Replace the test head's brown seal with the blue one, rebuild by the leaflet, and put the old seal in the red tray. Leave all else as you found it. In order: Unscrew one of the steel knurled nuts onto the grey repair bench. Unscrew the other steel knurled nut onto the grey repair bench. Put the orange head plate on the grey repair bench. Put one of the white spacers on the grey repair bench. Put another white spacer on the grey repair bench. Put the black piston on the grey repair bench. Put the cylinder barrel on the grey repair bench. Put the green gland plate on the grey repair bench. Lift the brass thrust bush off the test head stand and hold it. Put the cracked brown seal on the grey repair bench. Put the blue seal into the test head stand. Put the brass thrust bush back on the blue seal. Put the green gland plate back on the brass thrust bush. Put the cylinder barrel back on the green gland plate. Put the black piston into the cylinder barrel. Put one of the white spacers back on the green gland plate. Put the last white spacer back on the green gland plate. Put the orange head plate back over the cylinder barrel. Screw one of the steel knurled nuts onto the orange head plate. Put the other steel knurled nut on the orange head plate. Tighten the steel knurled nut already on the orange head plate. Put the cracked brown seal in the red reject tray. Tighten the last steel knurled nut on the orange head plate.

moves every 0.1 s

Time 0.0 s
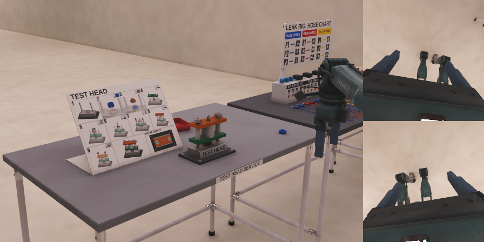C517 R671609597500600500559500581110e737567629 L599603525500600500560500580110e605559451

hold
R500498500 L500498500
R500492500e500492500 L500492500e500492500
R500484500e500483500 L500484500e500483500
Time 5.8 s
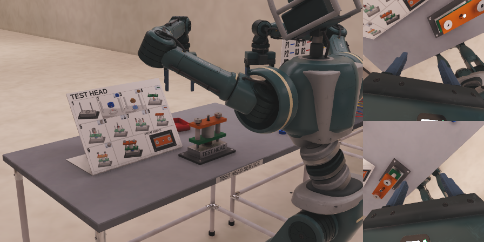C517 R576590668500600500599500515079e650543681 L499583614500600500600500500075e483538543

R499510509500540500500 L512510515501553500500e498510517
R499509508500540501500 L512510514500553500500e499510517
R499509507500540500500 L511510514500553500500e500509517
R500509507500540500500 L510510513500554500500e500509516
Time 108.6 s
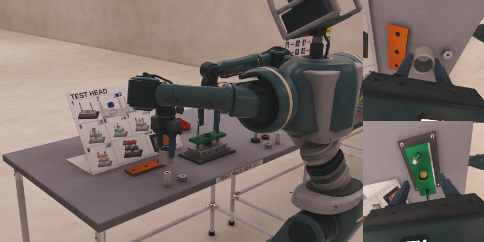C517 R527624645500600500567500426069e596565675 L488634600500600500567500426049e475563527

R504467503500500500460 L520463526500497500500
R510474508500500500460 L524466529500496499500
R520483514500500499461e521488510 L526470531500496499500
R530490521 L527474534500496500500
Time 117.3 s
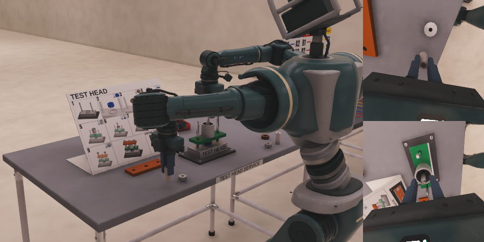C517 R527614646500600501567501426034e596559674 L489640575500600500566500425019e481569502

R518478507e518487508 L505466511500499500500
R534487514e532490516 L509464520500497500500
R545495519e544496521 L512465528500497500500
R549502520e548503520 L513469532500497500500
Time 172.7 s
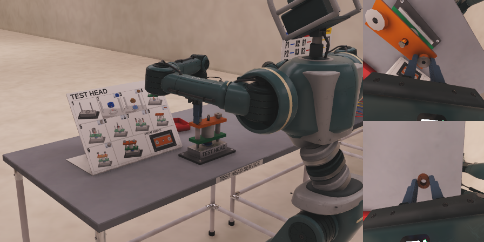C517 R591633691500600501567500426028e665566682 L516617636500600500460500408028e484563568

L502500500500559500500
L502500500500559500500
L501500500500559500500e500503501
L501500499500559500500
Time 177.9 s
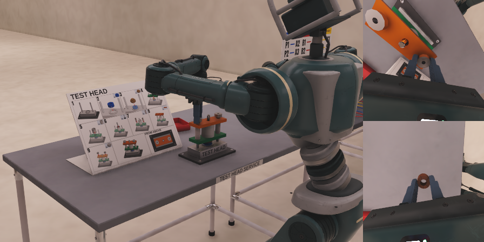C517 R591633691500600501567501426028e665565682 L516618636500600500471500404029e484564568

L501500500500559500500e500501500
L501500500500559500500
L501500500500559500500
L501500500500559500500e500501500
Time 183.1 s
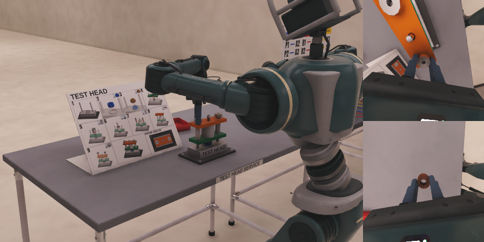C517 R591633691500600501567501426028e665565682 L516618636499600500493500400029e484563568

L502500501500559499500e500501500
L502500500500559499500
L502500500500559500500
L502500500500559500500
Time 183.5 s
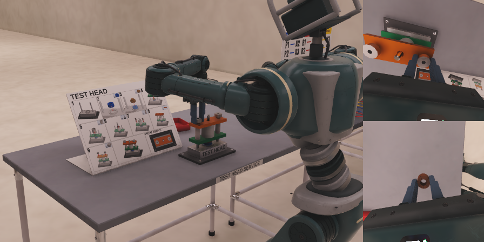C517 R591633691500600501567500426028e665565682 L516618637500600500418500443029e484564569

L501500500500559500500e500501500
L501500500500559500500
L501500499500555500500
L501500499500535500500
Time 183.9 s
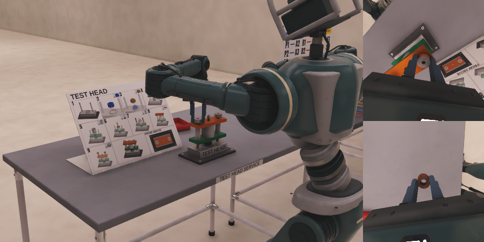C517 R591633691500600501567500426028e665565682 L516618637500600500402500521029e484566569

hold
hold
hold
hold
L500500499500476500510
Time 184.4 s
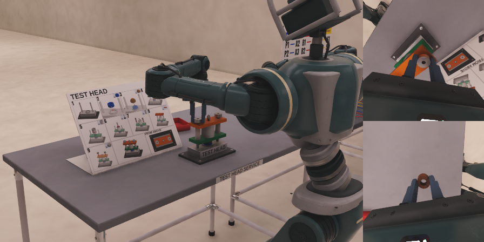C517 R591633691500600501567500426028e665565682 L516618637500600500402500521029e484566569

L500500499500451500508e500497500
L500500499500441500500
L500500500500440500500e501495501
L500500500500441500500
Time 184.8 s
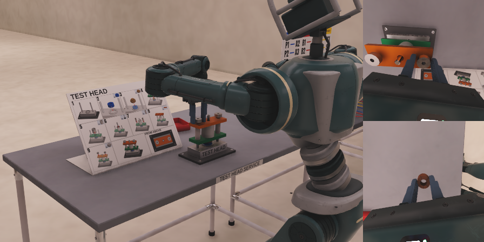C517 R591633691500600501567500426028e665565682 L516618636500600500421500438037e484565568

L500499501500442500500
L500500500500441500500e500496499
L500501500500441500500
L500500500500442500500
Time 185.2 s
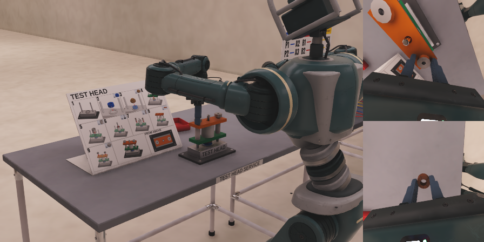C517 R591633691500600501567501426028e665565682 L516618636500600500499500400037e484563568

L500499500500442500500e501495501
L500500500500441500500
L500500500500441500500e501496501
L500501500500441500500
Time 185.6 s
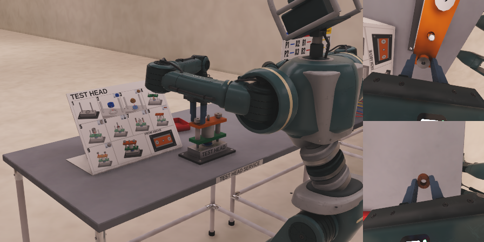C517 R591633691500600501567501426028e665565682 L516618636499600500577500437037e484562569

L500500500500441500500e501494500
L500499500500442500500
L500499500500442500500
L500500500500441500500e501494500
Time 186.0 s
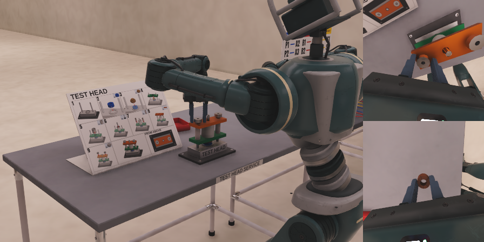C517 R591633691500600501567501426028e665565682 L516618636500600500600500510037e484560569

L500500500500441500500
L500500500500442500500
L500500500500442500500e501495500
L500500500501441500500
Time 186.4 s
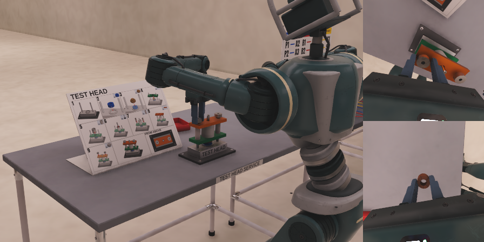C517 R591633691500600501567501426028e665565682 L516618636500600500545500589037e485557569

L500500500501441500500e501493499
L500500500500441500500
L500500500500450500463
L500500500500491500500
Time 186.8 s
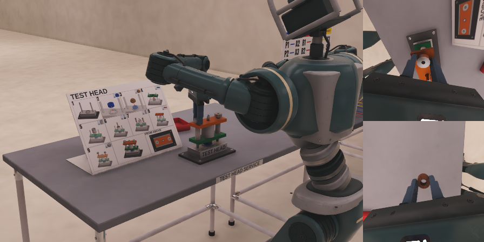C517 R591633691500600501567501426028e665565682 L516618636500600500473500596030e485555568

L500500500500535500500e500502501
L500500501500555500500
L500500501500559500500
L500500501500559500500e499505500
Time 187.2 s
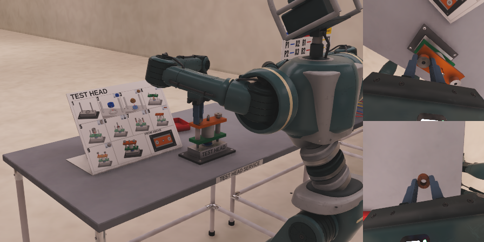C517 R591633691500600501567501426028e665565682 L516618636499600500550500587029e485557568

L500500501500560500500
L500500501500560500500
L500500501500559500500e499505500
L500500501500559500500
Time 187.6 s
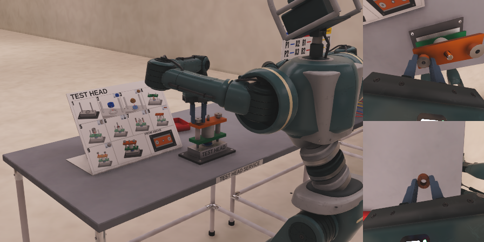C517 R591633691500600501567501426028e665565682 L516618636500600500599500515029e484560568

L500500501500559500500e500503501
L500500501500560500500
L501500501500560500500
L501500501500560500500e500503501
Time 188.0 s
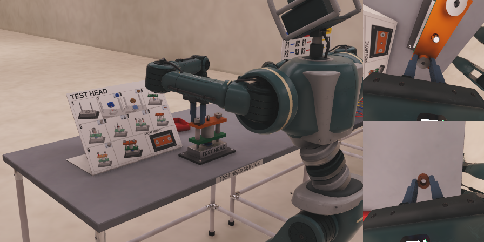C517 R591633691500600501567500426028e665565682 L516618636500600500574500432029e484562568

L500500500500560500500
L500500500500560500500
L500500500500560500500e500504501
L500500500500560500500
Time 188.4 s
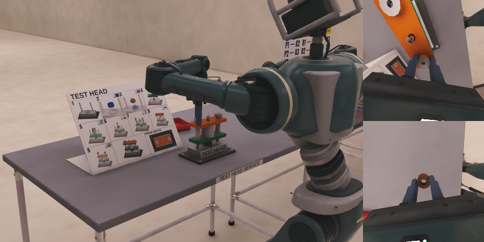C517 R591633691500600501567501426028e665565682 L516618636500600500494500400029e484563569

L500500500500560500500e500502500
L500500501500560500500
L500500501500561500500
L500500501500561499500e499503499
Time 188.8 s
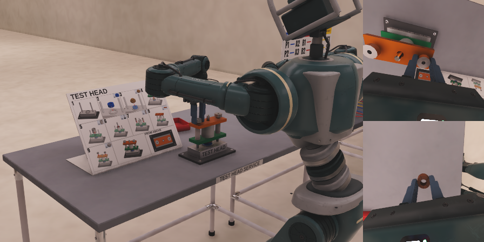C517 R591633691500600501567501426028e665565682 L516618636500600500418500443030e484565569

L501500500500560500500
L501500500501560500500
L501500500500556499500e500502500
L500500500500535500500
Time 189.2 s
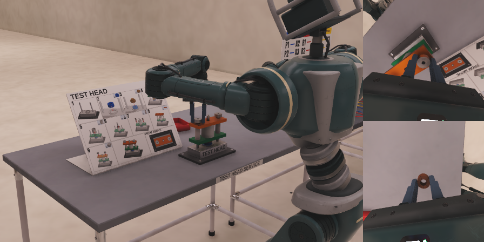C517 R591633691500600501567501426028e665565682 L516618636500600500402500521029e484566569

L501500500500513500500
hold
hold
L500500500500501500516
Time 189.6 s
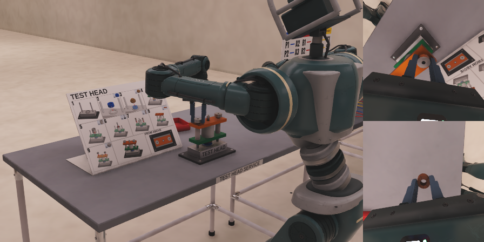C517 R591633691500600501567501426028e665565682 L516618636499600500403499525028e484566569

hold
hold
hold
R499500501 L500499500
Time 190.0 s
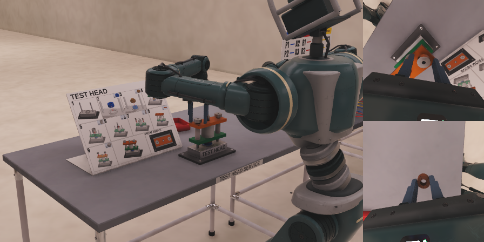C517 R591633691500600501567501426028e665565682 L516618636499600500403499526044e484566569

R495500505 L500492500
R490500509500501500500 L499483499500499500500
R483500515500503500500 L495475490500494500500
R478501520500504500500 L491471480500489500500
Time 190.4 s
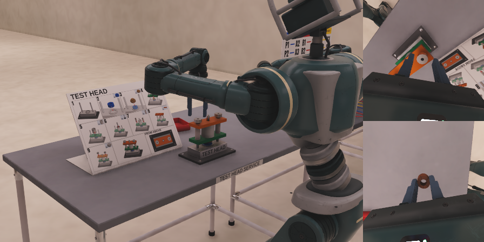C517 R586633696500600500565500424028e660564684 L515610633499600500402499520044e483563567

R475501522500504501500 L488477472500485500500e490486471
R473500524500505501500 L485485467500483499500
R473500524500506500500 L485490466500482499500
R473500524501506500500 L485493468499481500500
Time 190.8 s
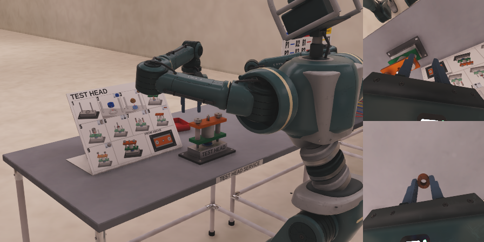C517 R574633707500600500558500419028e647565686 L508603619500600501400500494044e478559553

R474501525501506500500 L486496469499481500500
R474501525501506500500e466500500 L486497469500482500500
R473501524501506501500 L486497468500482500500
R473500524501506501500 L485498466499481500500
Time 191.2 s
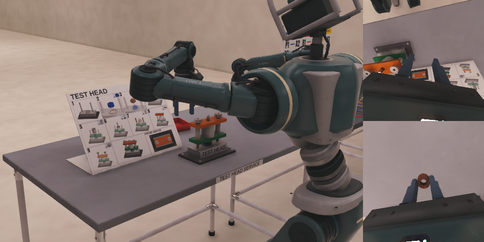C517 R562634718500600500551500414028e631566687 L502602605500600501406500466044e476560538

R475501523500505500500 L484499464499481500500e500501459
R478501521500503500500 L483499463500483500500e503501458
R483501515501502500500 L485500467500487500500
R489501510 L489501474499491500500
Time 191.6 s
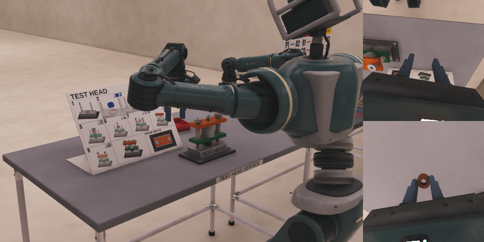C517 R554634725500600500547500411028e616569684 L495602592500600501416500446044e476561520

R495501506501501500500 L494500486
L498500496499499500500
hold
R500500500
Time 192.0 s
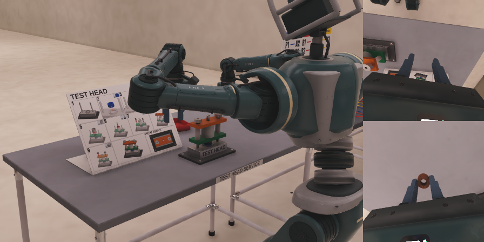C517 R553634727500600501546501411028e613569683 L494602588500600500418500443044e477562516

B501500501
B507501510
B518504527
B530506544
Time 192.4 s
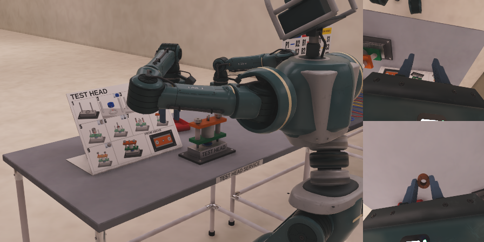C517 R540634727499600501551501414028e606569686 L489602585499600500421499438044e476562514

B538508555
B540508558
B536508554
B528506542
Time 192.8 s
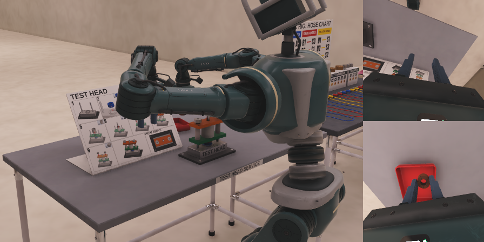C517 R498634723500600501564500424028e571569694 L472602575500600500433500426044e472562503

B517504526
hold
hold
hold
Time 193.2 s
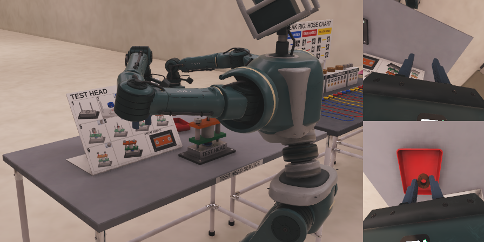C517 R492634722500600501566501425028e561569695 L470602573500600500435500424044e471562499

hold
hold
hold
hold
R499509500
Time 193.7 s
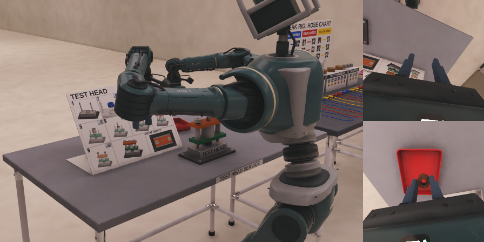C517 R492634722500600501566501425028e562569695 L470602573500600500435500424044e471562499

R497518499
R496525499
R497527499
R499525500
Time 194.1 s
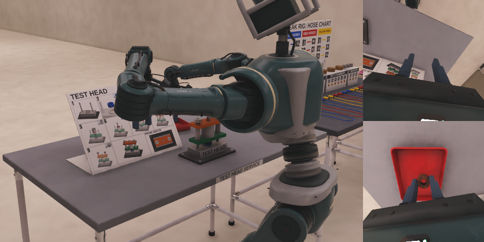C517 R491643722500600500566500425028e559575693 L470602573500600500435500424044e471562499

R499519500500500500500
R500513500
R500510500
R500505500
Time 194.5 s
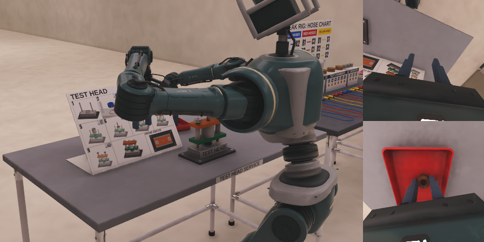C517 R491650722500600500566500425028e557579691 L470602573500600500435500424044e471562499

hold
hold
R500502500499500500518
hold
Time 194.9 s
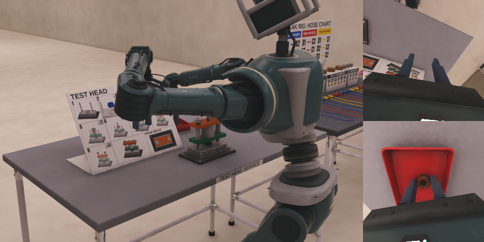C517 R490651722500600500566500425038e557579691 L470602573500600500435500424044e471562499

R500501500500500500500
hold
R500495500
R500488500
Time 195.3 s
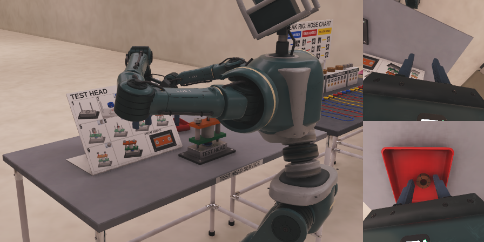C517 R490651722500600500567500425046e557579692 L470602573500600500435500424044e471562499

R501476500
R503464500
R511458499
R521457497
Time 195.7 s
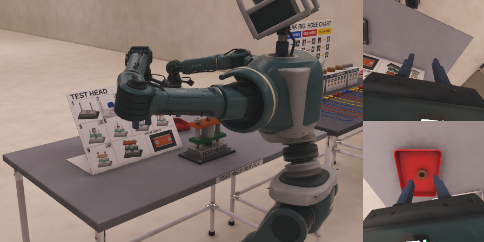C517 R494634721500600501567501425046e562570696 L469602573500600500435500424044e471562499

R531461495
R539466494
R538473494
R530482496
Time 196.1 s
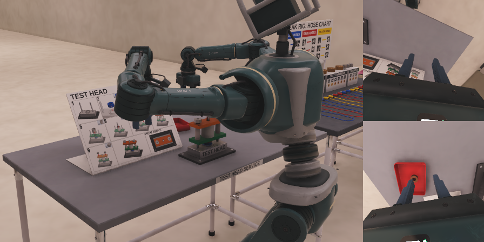C517 R509620719499600501567501425046e581561703 L470602573500600500435500424044e471562499

R519491497
R508497498
hold
R500500500
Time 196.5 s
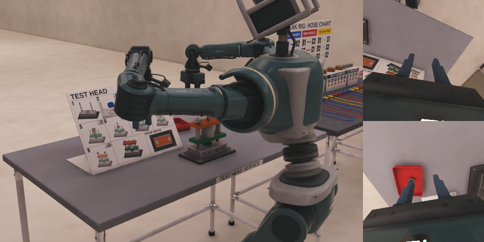C517 R513619718500600501566501425046e587560704 L470602573500600500435500424044e471562499

hold
hold
hold
hold
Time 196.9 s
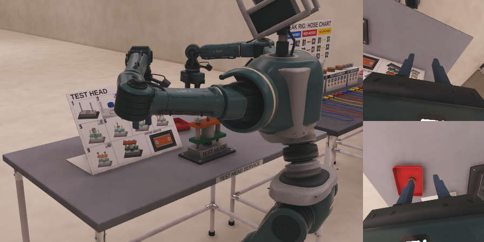C517 R513619718500600500567500425046e587560704 L470602573500600500435500424044e471562499

hold
hold
hold
hold
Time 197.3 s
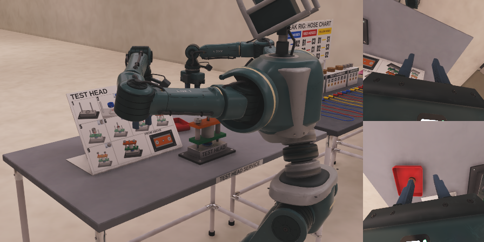C517 R513619718500600500567500425046e587560704 L470602573500600500435500424044e471562499

done
